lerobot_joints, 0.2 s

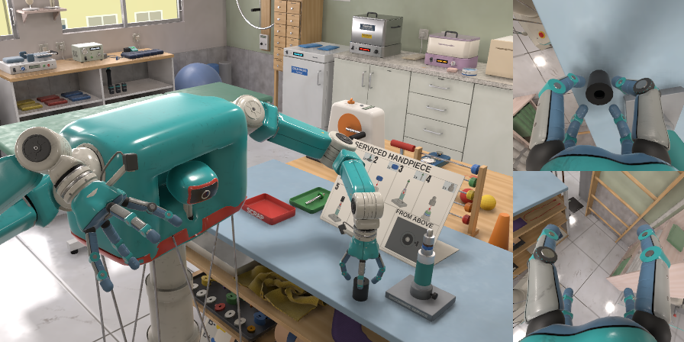R joints 8 81 37 143 -91 85 -27, 351 -353 446, 74 20 -64, -2 -95 -31, 126, tips 0 -73 123, 72 0 123, 0 72 123, -72 0 123. L joints 37 57 -52 105 -117 85 163, 410 310 63, 1 0 -100, -39 92 0, 53, tips 0 33 123, 33 0 124, 0 -33 123, -33 0 123. Torso joints 553. Base. Camera 906 -789 869, -56 73 -39, 79 61 0
{"right_j1.pos": 8.0, "right_j2.pos": 81.2, "right_j3.pos": 37.2, "right_j4.pos": 142.7, "right_j5.pos": -91.2, "right_j6.pos": 85.2, "right_j7.pos": -27.3, "right_grip.pos": 100, "right_thumb_x.pos": 0.0, "right_thumb_y.pos": -72.6, "right_thumb_z.pos": 123.2, "right_index_x.pos": 72.4, "right_index_y.pos": 0.0, "right_index_z.pos": 123.3, "right_middle_x.pos": 0.0, "right_middle_y.pos": 72.4, "right_middle_z.pos": 123.3, "right_ring_x.pos": -72.4, "right_ring_y.pos": 0.0, "right_ring_z.pos": 123.3, "left_j1.pos": 37.5, "left_j2.pos": 56.6, "left_j3.pos": -51.6, "left_j4.pos": 105.2, "left_j5.pos": -116.6, "left_j6.pos": 84.6, "left_j7.pos": 162.8, "left_grip.pos": 42, "left_thumb_x.pos": 0.0, "left_thumb_y.pos": 33.3, "left_thumb_z.pos": 123.4, "left_index_x.pos": 33.2, "left_index_y.pos": 0.0, "left_index_z.pos": 123.6, "left_middle_x.pos": 0.0, "left_middle_y.pos": -32.7, "left_middle_z.pos": 123.3, "left_ring_x.pos": -32.7, "left_ring_y.pos": 0.0, "left_ring_z.pos": 123.5, "t1.pos": 553.4, "forward.pos": 0.0, "left.pos": 0.0, "turn_left.pos": 0.0}

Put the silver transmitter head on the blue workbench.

{"right_j1.pos": 8.0, "right_j2.pos": 81.1, "right_j3.pos": 37.2, "right_j4.pos": 142.7, "right_j5.pos": -91.2, "right_j6.pos": 85.2, "right_j7.pos": -27.3, "right_grip.pos": 100, "right_thumb_x.pos": 0.0, "right_thumb_y.pos": -72.5, "right_thumb_z.pos": 123.2, "right_index_x.pos": 72.3, "right_index_y.pos": 0.0, "right_index_z.pos": 123.3, "right_middle_x.pos": 0.0, "right_middle_y.pos": 72.3, "right_middle_z.pos": 123.3, "right_ring_x.pos": -72.3, "right_ring_y.pos": 0.0, "right_ring_z.pos": 123.3, "left_j1.pos": 40.0, "left_j2.pos": 59.1, "left_j3.pos": -49.0, "left_j4.pos": 108.9, "left_j5.pos": -112.4, "left_j6.pos": 88.8, "left_j7.pos": 164.2, "left_grip.pos": 42, "left_thumb_x.pos": 0.0, "left_thumb_y.pos": 34.3, "left_thumb_z.pos": 123.4, "left_index_x.pos": 33.5, "left_index_y.pos": 0.0, "left_index_z.pos": 123.6, "left_middle_x.pos": 0.0, "left_middle_y.pos": -33.1, "left_middle_z.pos": 123.2, "left_ring_x.pos": -32.9, "left_ring_y.pos": 0.0, "left_ring_z.pos": 123.4, "t1.pos": 553.4, "forward.pos": 0.0, "left.pos": 0.0, "turn_left.pos": 0.0}
